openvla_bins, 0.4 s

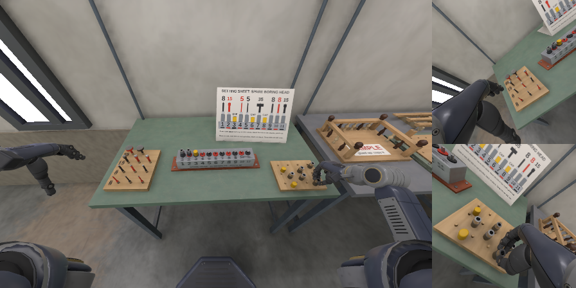R 446 156 626, 0 70 72, -5 -72 70, 9, tips 15 32 124, 24 57 125, 6 57 125, -10 41 57, -21 40 52. L -439 83 422, 0 70 72, 0 72 -70, 96, tips 15 12 123, 21 -106 124, 4 -106 125, -13 -107 122, -28 -104 102. Base. Head 0 46. Camera 616, 0 -70 -72

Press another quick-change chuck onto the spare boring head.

121 91 93 128 128 128 0 128 129 128 128 128 128 128 127 128 128 129 127 128 129 127 128 128 128 128 128 128 255 128 128 128 128 128 128 128 128 128 128 128 128 128 128 128 128 128 128 128 128
